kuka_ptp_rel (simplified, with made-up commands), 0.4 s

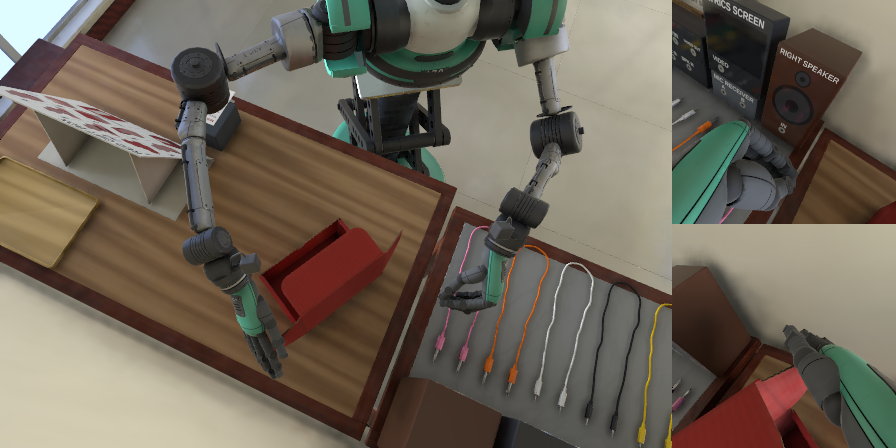R joints 112 76 -101 78 122 -47 30, 623 -401 182, 13 73 -67, 92 -34 -19, 30, tips 55 104 74, 27 144 97, 4 153 102, -18 145 98, -40 123 85. L joints 72 10 -46 85 39 -70 84, 641 -107 193, 4 -75 -66, -96 -20 17, 0, tips 14 -43 124, 20 -52 126, 4 -50 125, -12 -51 122, -28 -53 109. Torso joints 183. Base. Camera 720 -365 975, -32 9 -94, 19 98 3

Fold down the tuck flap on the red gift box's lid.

R: PTP_REL {A1 3.80, A2 12.33, A3 -2.50, A4 25.85, A5 -40.17, A6 6.72, A7 44.62}
R: GRIP(29.8)
L: PTP_REL {A1 -1.67, A2 -2.90, A3 -7.13, A4 10.53, A5 -20.81, A6 -12.72, A7 22.32}
L: SET_thumb({thumb_x -0.1, thumb_y 1.6, thumb_z 0.1})
